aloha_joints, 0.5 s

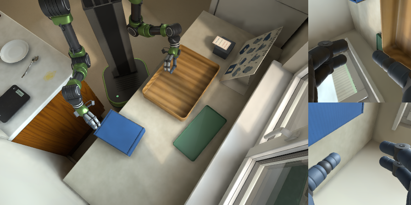R joints 7 11 114 2 -99 -43, 652 -225 999, 81 36 -46, 27 48 84, 53, tips 0 -35 146, 12 35 147, -12 35 147. L joints 38 -17 142 25 -96 -76, 439 285 1015, 80 -51 -32, -2 51 -86, 34, tips 0 26 145, 12 -24 147, -12 -25 147. Torso joints 613. Base. Camera 1046 45 2120, -36 8 -93, 28 96 -3
[0.667, -0.297, 2.470, 0.436, -1.670, -1.333, 0.27, 0.000, 0.026, 0.145, 0.012, -0.024, 0.147, -0.012, -0.025, 0.147, 0.125, 0.197, 1.994, 0.026, -1.722, -0.748, 0.42, 0.000, -0.035, 0.146, 0.012, 0.035, 0.147, -0.012, 0.035, 0.147, 0.613, 0.000, 0.000, 0.000]

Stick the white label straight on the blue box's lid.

[1.148, -0.292, 2.441, 0.522, -1.815, -1.372, 0.24, 0.000, 0.023, 0.144, 0.012, -0.022, 0.146, -0.012, -0.021, 0.146, 0.148, 0.195, 1.910, 0.163, -1.824, -0.458, 0.29, 0.000, -0.028, 0.146, 0.012, 0.027, 0.147, -0.012, 0.027, 0.147, 0.613, 0.000, 0.000, 0.000]
